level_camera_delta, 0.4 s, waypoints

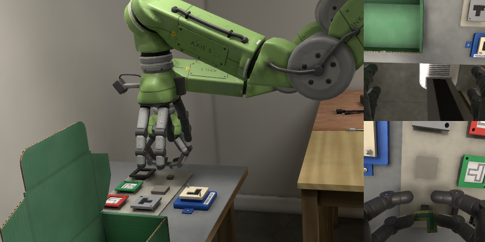R -84 439 1174, -8 100 -1, -97 -8 22, 20, tips 18 -21 129, 18 16 128, -18 22 131, -18 -22 131. L -56 279 845, 0 100 0, 33 0 94, 126, tips 18 74 147, 18 -74 147, -18 -74 147, -18 74 147. Base. Camera 495, -2 26 96, 100 9 0

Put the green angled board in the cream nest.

R541491443476425493499t500500500i500500500m500494497r500506498 L500500500 B500500500
